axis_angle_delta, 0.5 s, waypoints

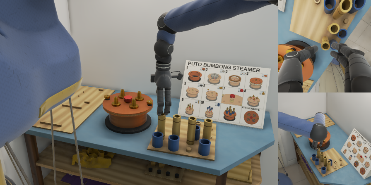R 594 -251 163, 0 0 -100, -86 -50 0, 40, tips 0 -32 177, 15 30 178, -15 30 178. Base. Camera -397 -613 696, 83 39 -40, 43 -90 0

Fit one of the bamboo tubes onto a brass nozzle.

position: -0.1 -0.3 -2.6; rotation: -0.43 0.34 0.84 0.2; gripper: 4.2; thumb: 0.0 -0.1 0.0; index: 0.0 0.1 0.0; middle: 0.0 0.1 0.0
